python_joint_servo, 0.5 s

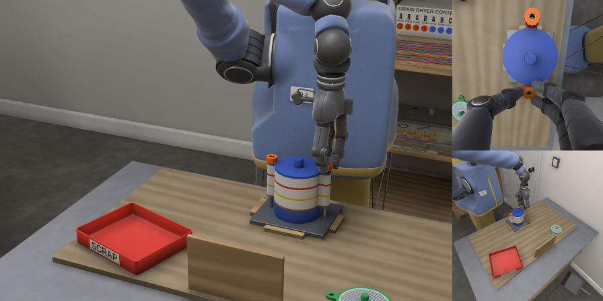R joints 141 16 -115 119 -58 38 28, 579 43 173, 0 0 -100, -96 27 0, 13, tips 0 -19 176, 15 17 178, -15 17 178. Torso joints 449. Base. Camera 2094 103 874, -90 -17 -41, -18 98 -1
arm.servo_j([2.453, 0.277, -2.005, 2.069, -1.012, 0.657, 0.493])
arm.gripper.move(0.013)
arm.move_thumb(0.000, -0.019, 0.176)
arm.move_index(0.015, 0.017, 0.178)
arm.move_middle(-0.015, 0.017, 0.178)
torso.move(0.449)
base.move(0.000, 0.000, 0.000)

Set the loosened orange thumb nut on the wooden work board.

arm.servo_j([2.523, 0.245, -2.090, 2.077, -0.893, 0.678, -0.448])
arm.gripper.move(0.000)
arm.move_thumb(0.000, -0.004, 0.170)
arm.move_index(0.015, 0.007, 0.174)
arm.move_middle(-0.015, 0.006, 0.174)
